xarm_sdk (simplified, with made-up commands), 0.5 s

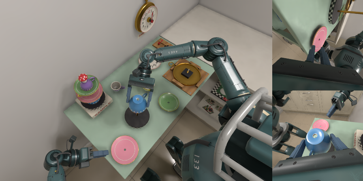R 429 -6 980, -39 67 -63, 88 48 -2, 83. L 403 244 854, -47 -70 -53, -30 -44 85, 18. Base. Camera 229 232 1608, 34 -38 -86, -73 -68 1
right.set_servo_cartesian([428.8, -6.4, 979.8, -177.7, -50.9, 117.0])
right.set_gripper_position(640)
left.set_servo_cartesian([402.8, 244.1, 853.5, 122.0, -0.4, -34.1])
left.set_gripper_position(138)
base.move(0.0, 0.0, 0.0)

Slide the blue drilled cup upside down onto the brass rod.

right.set_servo_cartesian([429.9, -7.0, 970.4, -177.7, -50.9, 116.9])
right.set_gripper_position(563)
left.set_servo_cartesian([402.4, 243.8, 853.3, 122.0, -0.4, -34.1])
base.move(0.1, -0.1, 0.0)
